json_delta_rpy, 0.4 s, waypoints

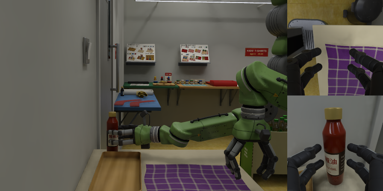R 691 -243 79, 94 -33 -10, -34 -94 0, 51, tips 18 -34 146, 18 32 146, -18 32 146, -18 -32 146. L 299 101 70, 0 0 -100, 100 1 0, 55, tips 18 36 147, 18 -35 147, -18 -35 147, -18 35 147. Base. Camera 592 873 372, -1 -99 -12, -100 1 1

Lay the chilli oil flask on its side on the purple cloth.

{"right": {"position": {"x": 9.6, "y": -3.3, "z": -2.0}, "rotation": {"roll": 0.1, "pitch": 0.2, "yaw": 0.0}, "grip": 0.48, "thumb": {"thumb_x": 0.0, "thumb_y": -3.6, "thumb_z": 0.5}, "index": {"index_x": 0.0, "index_y": 6.4, "index_z": 0.5}, "middle": {"middle_x": 0.0, "middle_y": 6.4, "middle_z": 0.4}, "ring": {"ring_x": 0.0, "ring_y": -6.4, "ring_z": 0.4}}, "left": {"position": {"x": 0.1, "y": 0.0, "z": -0.2}, "thumb": {"thumb_x": 0.0, "thumb_y": 0.0, "thumb_z": 0.2}, "index": {"index_x": 0.0, "index_y": -0.3, "index_z": 0.0}, "middle": {"middle_x": 0.0, "middle_y": -0.4, "middle_z": 0.0}, "ring": {"ring_x": 0.0, "ring_y": 0.4, "ring_z": 0.0}}}
